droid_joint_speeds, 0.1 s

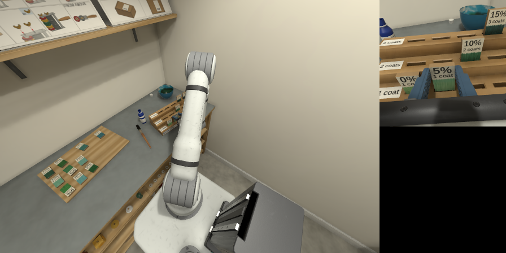R joints 67 45 130 123 68 4, 413 -388 930, 92 -19 -34, -20 -98 0, 39. Torso joints 547. Base. Camera -32 87 1574, 37 -53 -76, -82 -57 0

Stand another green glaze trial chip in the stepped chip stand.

[0.00, 0.08, -0.02, 0.02, 0.03, -0.05, 0.73, 0.000, 0.000, 0.000, 0.00]
